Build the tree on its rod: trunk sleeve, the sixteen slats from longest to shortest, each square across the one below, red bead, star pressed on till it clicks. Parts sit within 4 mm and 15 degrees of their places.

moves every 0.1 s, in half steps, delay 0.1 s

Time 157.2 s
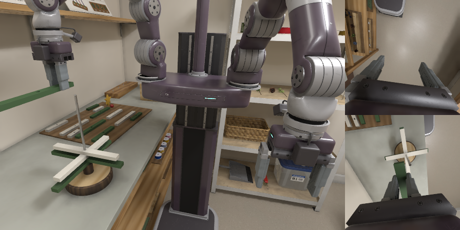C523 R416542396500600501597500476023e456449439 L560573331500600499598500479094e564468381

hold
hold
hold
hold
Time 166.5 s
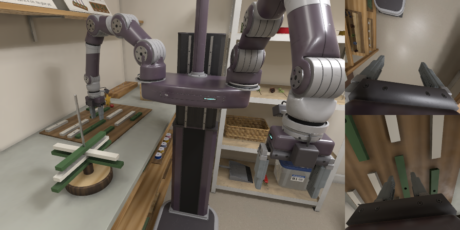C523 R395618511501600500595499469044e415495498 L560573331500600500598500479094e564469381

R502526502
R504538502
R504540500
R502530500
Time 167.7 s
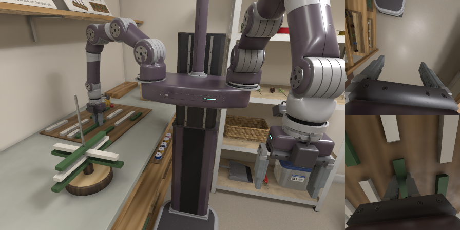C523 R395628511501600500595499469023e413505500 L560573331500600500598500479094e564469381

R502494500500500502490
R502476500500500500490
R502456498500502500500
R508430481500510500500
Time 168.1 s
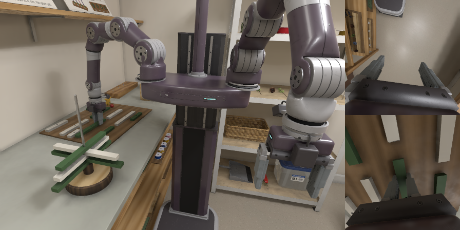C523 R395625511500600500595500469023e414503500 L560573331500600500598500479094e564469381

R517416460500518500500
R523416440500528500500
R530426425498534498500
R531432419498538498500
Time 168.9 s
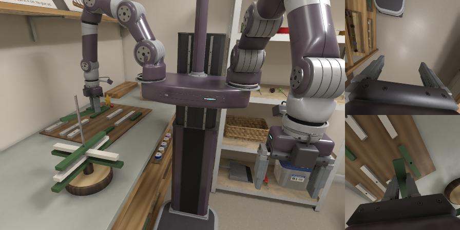C523 R405595485500600501573501432023e422472480 L560574331500600499598500479094e564469381

R533432417498538500500
R533432417496538498500
R533430417496540498500
R531430417496540498500
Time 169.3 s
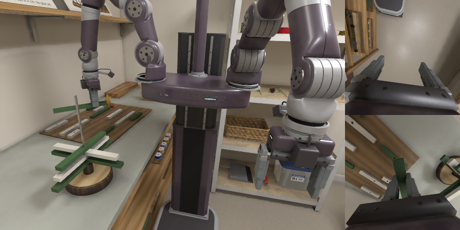C523 R411581468500600501551501414023e433459467 L560574331500600500598500479094e564469381

R531432419498538498500
R533430417498538498500
R533432419496538498500
R533430417496540498500
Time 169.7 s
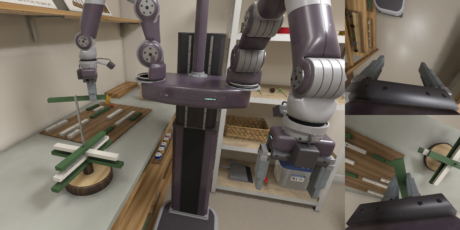C523 R418567451500600502526502403023e449449457 L560574330500600500598500479094e564469381

R533430417496540498500
R533432415498538498500
R533434415498536498500
R533442417496532498500
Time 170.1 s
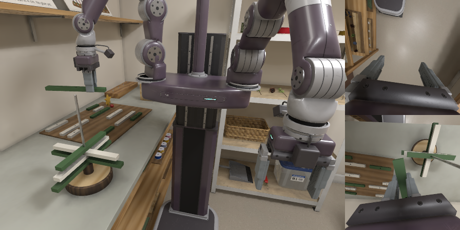C523 R424553434499600502498502400023e464444455 L560574331500600500598500479094e564469381

R531448419496530498500e520488494
R528460427498522496500e505490490
R525472436498516498500e499494486
R520484450498510498500e497500488
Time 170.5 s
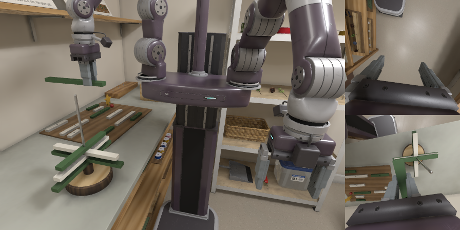C523 R430543418500600501480501402023e469441454 L560574331500600500598500479094e564468381

R515488463498506498500e497500490
R510494475e495502490
R507496485e496500494
R503498494e498500498
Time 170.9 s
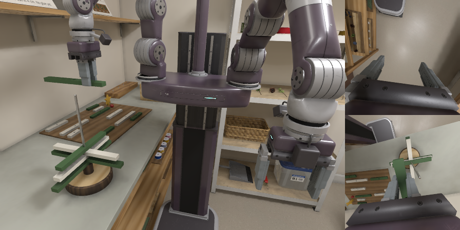C523 R433542411501600501476501403023e469442452 L560574331500600500598500479094e564468381

Re498500500
hold
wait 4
R498500504
hold
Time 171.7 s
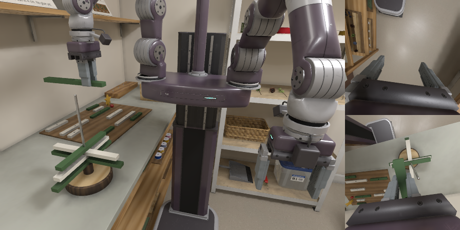C523 R433542410501600500476501403023e468442452 L560574331500600500598500479094e564468381

R500498504
hold
hold
R507500489
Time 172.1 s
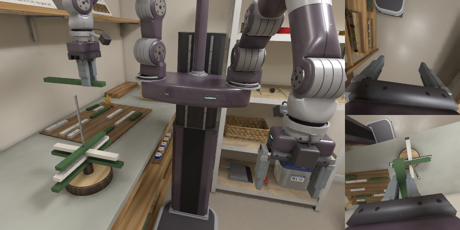C523 R433542411501600500476501403023e468442452 L560574331500600500598500479094e564468381

R512502475
R519506460
R522508450498500500500
R522508452
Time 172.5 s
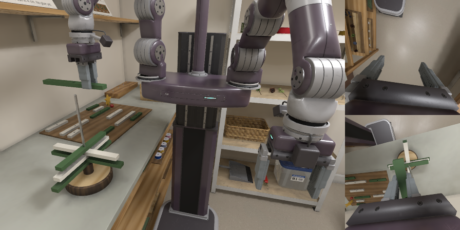C523 R435543404500600501476501403023e467442449 L560574331500600500598500479094e564468381

R519508462
R512508477
R505508492
R502504500
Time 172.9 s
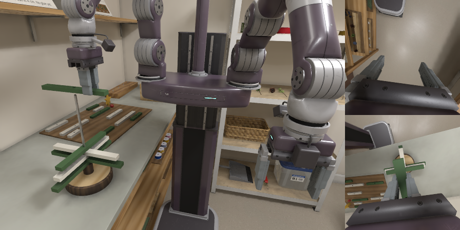C523 R439545397500600500476500403023e466443444 L560574330500600500598500479094e564468381

hold
hold
R500506502
R500512502
R500514502
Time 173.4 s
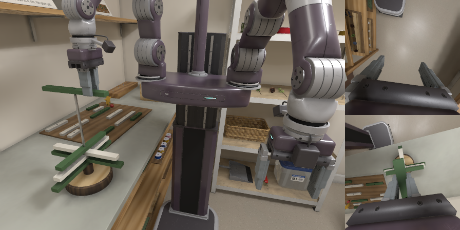C523 R439546397500600500476500403023e466444443 L560574331500600500598500479094e564468381

R500510502
R500506502
hold
hold
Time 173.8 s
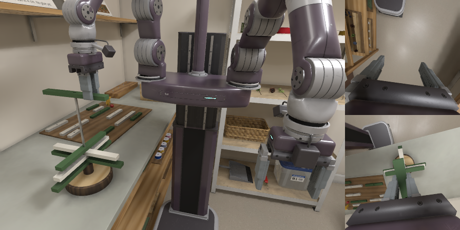C523 R439549397500600500476500403023e465444441 L560574330500600500598500479094e564468381

hold
R500518502
R500542502
R500568502500502500500
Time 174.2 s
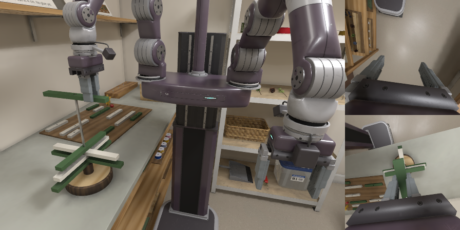C523 R439551397500600500476500403023e464445440 L560574331500600500598500479094e564468381

R500584502
R500594502e460538435 Le500502500
R500596502
R500598502
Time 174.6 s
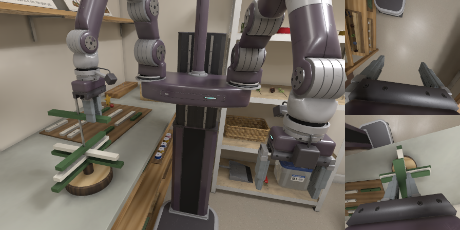C523 R439569397501600501475501403023e458451430 L560574330500600500598500479094e564468381

R500594504
R500586504
R500576502
R500552502
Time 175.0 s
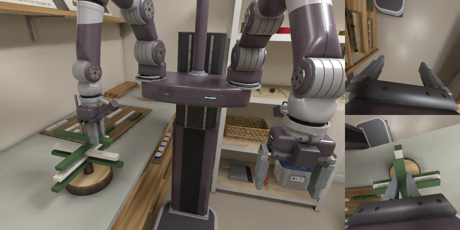C523 R439588397501600501475501403023e450463417 L560574330500600500598500479094e564468381

R500528502498500500521
R500510502
hold
hold
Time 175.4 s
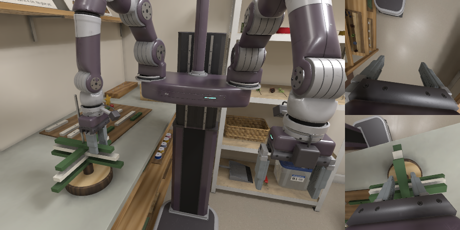C523 R439594397501600500475500403044e447469413 L560574331500600500598500479094e564468381

R502494502
R510478499
R520460502
R538450527500502500500
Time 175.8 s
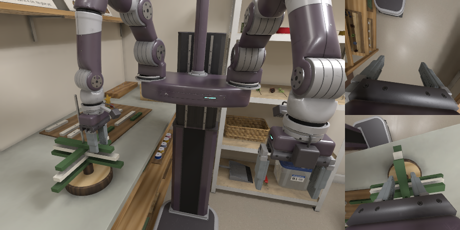C523 R440592397501600500475500403044e448468413 L560574330500600500598500479094e564468381

R543454559500506500500
R513476583500520500500
R474502593502532500500
R446520591502538500500
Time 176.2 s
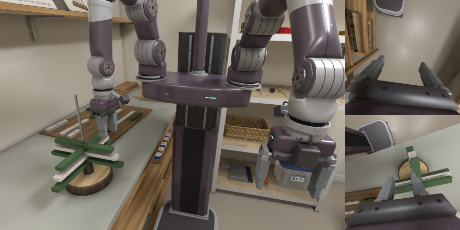C523 R444584409500600499466499406044e453459422 L560574331500600500598500479094e564468381

R433526586502540500500
R429528582500540500500e434526554 Le500502500
R429530582500542500500e439530563 Le500502498
R433530586500542500500e439532563
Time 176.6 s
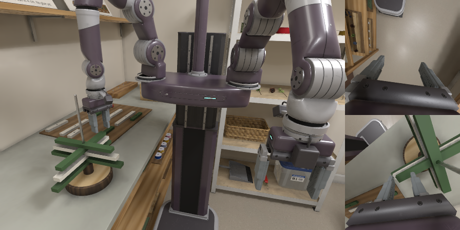C523 R431590425501600500441500419044e441463431 L560574330500600500598500479094e564468381

R435528586500540500500e439530563 Le500498500
R443530587500540500500e443530561
R451530588500540502500
R464532591500540502500
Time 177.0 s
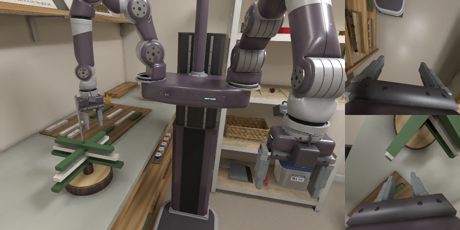C523 R418596442502600499420501440044e430469445 L560574331500600500598500479094e564468381

R474530595500540502500
R486530598500540502500
R496530599502540502500
R507530602502542502500
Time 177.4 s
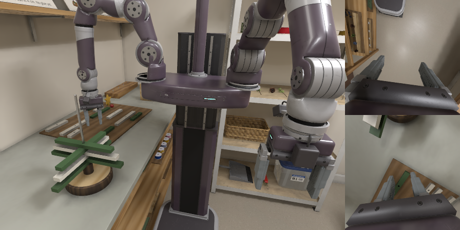C523 R412602460501600498406500465044e425475460 L560574331500600500598500479094e564468381

R515530601502540502500
R523528604502540502500
R529528606502540500500
R531528610502540500500
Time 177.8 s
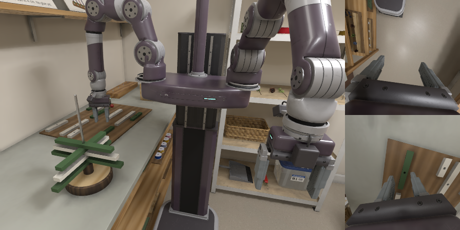C523 R414607481500600498400500493044e426481476 L560574331500600500598500479094e564468381

R533530610502538500500
R533530608502536500500
R533528602502532500500
R528524588504526500500
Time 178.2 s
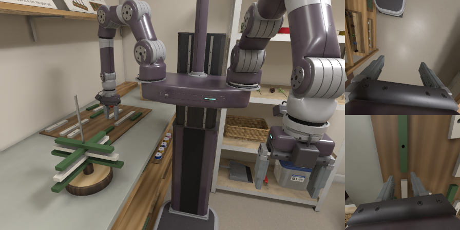C523 R419613503500600498402500519044e430487494 L560574331500600500598500479094e564468381

R525522576504518500500
R519518559502512500500
R516512545
R513508529
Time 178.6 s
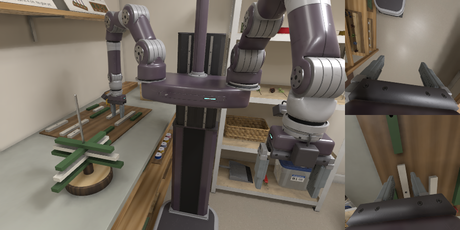C523 R423617517500600498405500531044e433491507 L560573331500600500598500479094e564468381

R508504517502502500500
hold
R502500502
hold
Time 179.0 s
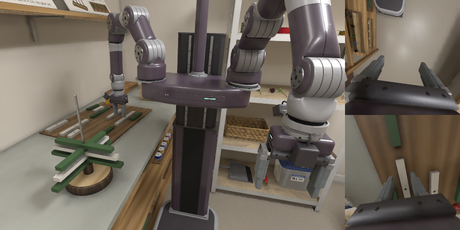C523 R424618520500600499405500532044e434492510 L560573331500600500598500479094e564468381

hold
hold
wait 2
R502498498
hold
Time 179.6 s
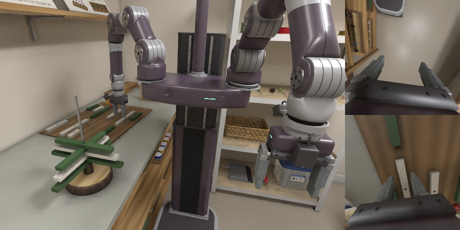C523 R424618520500600499405500532044e434493510 L560573331500600500598500479094e564468381

hold
hold
R502514500
R502528500
R502540500
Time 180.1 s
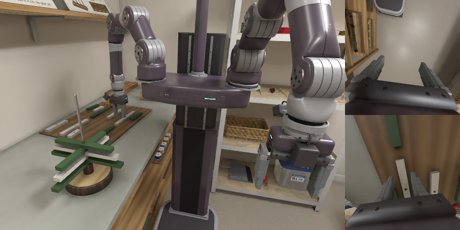C523 R424619520500600499405500532044e434493510 L560573331500600500598500479094e564468381

R500540500
R502532500
R502518500
hold
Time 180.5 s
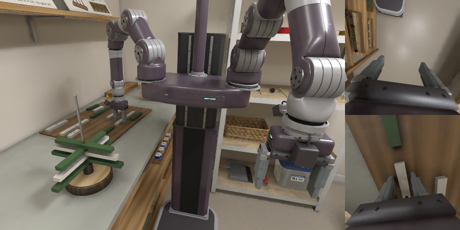C523 R424627520500600499405500532044e433501511 L560573331500600500598500479094e564468381

hold
hold
R500498500500500500460
R500498500500500500460
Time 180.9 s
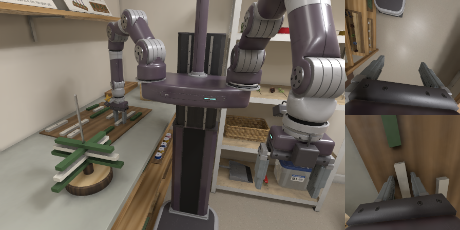C523 R424628520500600499405500532044e433502511 L560573331500600500598500479094e564468381

R502500500500500500465
hold
R502496500
R502478500
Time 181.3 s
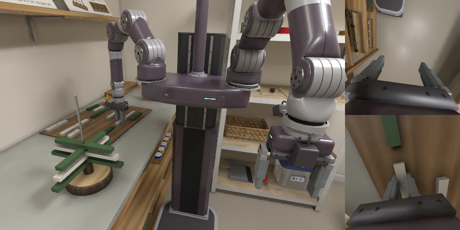C523 R424628520500600499405500532023e432502512 L560573331500600500598500479094e564468381

R500454496
R492430479500498500500
R482418457
R472420434
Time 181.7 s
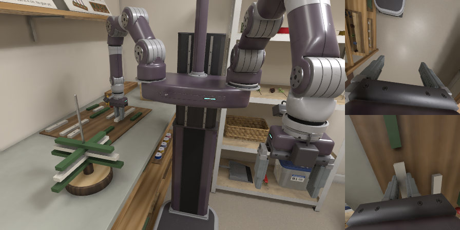C523 R423620518500600499405500531023e433494509 L560573331500600499598500479094e564468381

R467428421
R462432413498498500500
R462432411
R464434413498498500500
